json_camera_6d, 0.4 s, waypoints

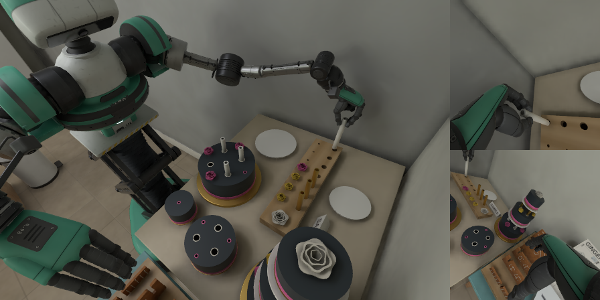R -211 179 369, 11 70 71, 96 9 -25, 96, tips 15 -12 123, 21 106 124, 4 106 125, -13 107 122, -28 104 102. L 400 -94 745, 11 69 72, -98 -2 17, 8, tips 15 -33 124, 24 -56 126, 6 -56 125, -10 -40 62, -21 -40 56. Base. Camera 678, -11 -69 -71
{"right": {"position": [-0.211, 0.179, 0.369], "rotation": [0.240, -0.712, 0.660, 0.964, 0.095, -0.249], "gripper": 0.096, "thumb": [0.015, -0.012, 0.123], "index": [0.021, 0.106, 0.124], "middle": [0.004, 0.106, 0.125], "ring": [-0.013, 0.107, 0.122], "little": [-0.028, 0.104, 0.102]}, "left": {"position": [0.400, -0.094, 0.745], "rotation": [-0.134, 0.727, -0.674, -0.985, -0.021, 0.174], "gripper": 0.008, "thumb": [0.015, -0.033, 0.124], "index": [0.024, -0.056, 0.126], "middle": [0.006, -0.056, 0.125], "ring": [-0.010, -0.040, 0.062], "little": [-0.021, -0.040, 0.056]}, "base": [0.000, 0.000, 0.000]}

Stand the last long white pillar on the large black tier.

{"right": {"position": [-0.211, 0.179, 0.369], "rotation": [0.240, -0.712, 0.660, 0.964, 0.094, -0.249], "gripper": 0.096, "thumb": [0.015, -0.012, 0.123], "index": [0.021, 0.106, 0.124], "middle": [0.004, 0.106, 0.125], "ring": [-0.013, 0.107, 0.122], "little": [-0.028, 0.104, 0.102]}, "left": {"position": [0.327, -0.119, 0.699], "rotation": [-0.171, 0.725, -0.668, -0.980, -0.051, 0.195], "gripper": 0.000, "thumb": [0.016, -0.044, 0.121], "index": [0.023, -0.050, 0.123], "middle": [0.006, -0.051, 0.123], "ring": [-0.010, -0.040, 0.058], "little": [-0.021, -0.040, 0.053]}, "base": [0.000, 0.000, 0.000]}
